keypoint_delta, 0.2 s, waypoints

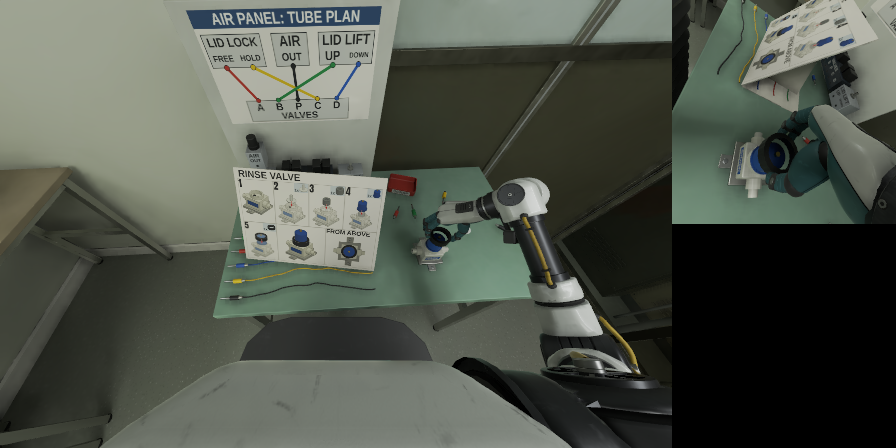R 305 564 342, 0 100 0, -95 0 32, 51, tips 15 12 124, 24 79 125, 6 78 125, -11 42 56, -22 42 51. Base. Camera 1533, 0 83 56, 100 0 0

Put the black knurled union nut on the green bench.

R506473510485500502515500497t501523496i498488498m500488497r500500500l501500500 B500500500
